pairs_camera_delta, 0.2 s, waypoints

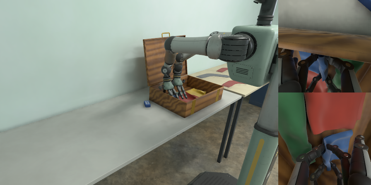R 296 27 1508, -3 98 17, 64 15 -75, 1, tips 0 -8 144, 23 88 140, 0 10 147, -23 88 140. L 228 53 1453, 11 95 28, -63 -15 77, 2, tips 0 9 143, 23 -84 142, 0 -10 146, -23 -84 142. Base. Camera 684, 2 -91 -41

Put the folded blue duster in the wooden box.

R: position x=-1 y=-2 z=+1 rotation rx=+0.3 ry=+0.0 rz=+0.5 grip=+7 thumb thumb_x=+0 thumb_y=-7 thumb_z=+1 index index_x=+0 index_y=+13 index_z=-10 middle middle_x=+0 middle_y=+3 middle_z=+0 ring ring_x=+0 ring_y=+12 ring_z=-9 | L: position x=-1 y=-2 z=+1 rotation rx=+0.1 ry=+0.0 rz=+0.0 grip=+9 thumb thumb_x=+0 thumb_y=+8 thumb_z=+2 index index_x=+0 index_y=-15 index_z=-10 middle middle_x=+0 middle_y=-5 middle_z=+0 ring ring_x=+0 ring_y=-14 ring_z=-10 | base forward=+0 left=+0 turn_left=+0.0
